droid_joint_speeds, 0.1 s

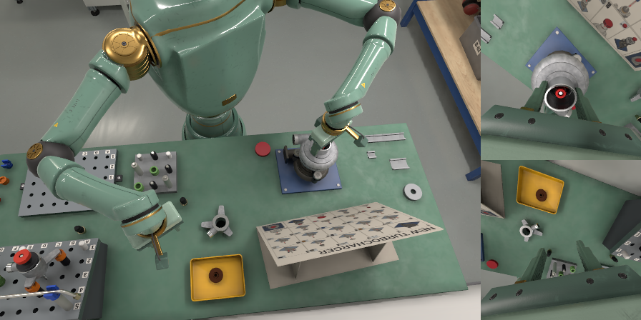R joints 78 66 -58 99 136 -136 81, 460 -403 255, 0 0 -100, 0 -100 0, 58. L joints 100 29 -100 97 123 -98 99, 482 114 183, 0 0 -100, 2 -100 0, 50. Torso joints 354. Base. Camera 683 -344 1014, -33 25 -91, 58 81 1

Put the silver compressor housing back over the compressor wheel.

[-0.01, 0.00, 0.00, 0.00, -0.01, 0.01, 0.00, 0.47, -0.01, 0.00, 0.00, 0.00, -0.01, 0.00, 0.00, 0.65, 0.002, 0.000, 0.000, 0.00]
